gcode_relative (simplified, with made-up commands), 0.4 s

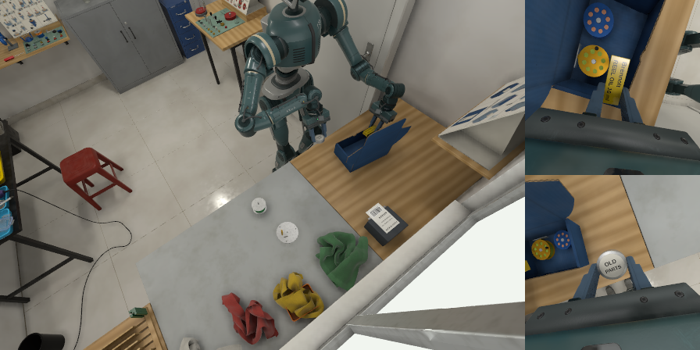R 412 -201 196, 36 -8 -93, -25 -97 -1, 47. L 521 81 119, -1 -24 -97, -99 13 -2, 27. Base. Camera 877 -792 1116, -45 25 -86, 63 77 -11

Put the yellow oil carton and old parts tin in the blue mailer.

T1 G91 G1 X0.0 Y0.0 Z0.0 A0.0 B0.0 C0.0 S38.6
T2 G91 G1 X4.0 Y-0.6 Z-7.6 A3.1 B0.7 C-5.3 S17.7
